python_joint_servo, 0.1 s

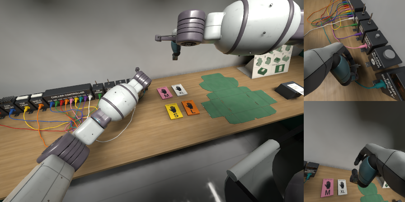R joints 138 74 -114 130 -141 86 -88, 662 -415 369, 29 -19 -94, 78 -52 35, 6, tips 24 39 133, 27 77 136, 9 54 93. L joints 75 -2 -68 73 20 -98 152, 785 -208 41, 36 -41 -84, -19 -91 36, 0, tips 24 -44 133, 27 -71 135, 9 -56 78. Torso joints 491. Base. Head -27 47. Camera 180 -36 657, 61 -31 -73, -45 -89 0
right.servo_j([2.409, 1.296, -1.992, 2.262, -2.464, 1.505, -1.543])
right.gripper.move(0.006)
right.move_thumb(0.024, 0.039, 0.133)
right.move_index(0.027, 0.077, 0.136)
right.move_middle(0.009, 0.054, 0.093)
left.servo_j([1.308, -0.034, -1.179, 1.268, 0.352, -1.715, 2.646])
left.gripper.move(0.000)
left.move_thumb(0.024, -0.044, 0.133)
left.move_index(0.027, -0.071, 0.135)
left.move_middle(0.009, -0.056, 0.078)
torso.move(0.491)
base.move(0.000, 0.000, 0.000)
head.move(-0.470, 0.821)

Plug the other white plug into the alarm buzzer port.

right.servo_j([2.410, 1.296, -1.992, 2.264, -2.464, 1.507, -1.542])
right.move_index(0.026, 0.078, 0.135)
left.servo_j([1.364, -0.070, -1.209, 1.148, 0.444, -1.694, 2.687])
left.move_thumb(0.026, -0.054, 0.128)
left.move_index(0.029, -0.061, 0.130)
